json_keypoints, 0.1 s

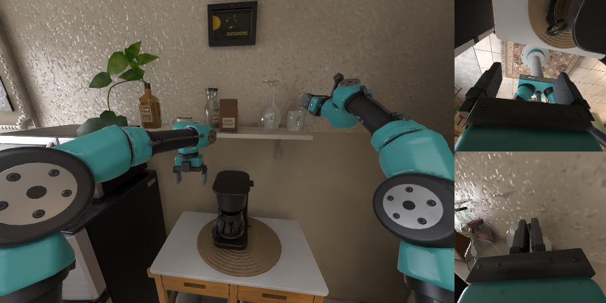R 809 -263 1564, 88 39 29, 41 -91 0, 8. L 581 210 1253, 0 0 -100, 0 -100 0, 94. Camera 63 10 1546, 95 10 -31, 11 -99 0
{"right": {"points": [704.4, -309.1, 1529.6, 803.7, -249.8, 1564.4, 815.1, -275.3, 1564.3]}, "left": {"points": [580.9, 209.7, 1372.8, 580.9, 152.5, 1252.9, 580.9, 266.5, 1252.8]}}

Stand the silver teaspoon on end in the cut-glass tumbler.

{"right": {"points": [707.2, -307.5, 1525.2, 809.8, -251.0, 1552.9, 817.9, -269.2, 1552.9]}}
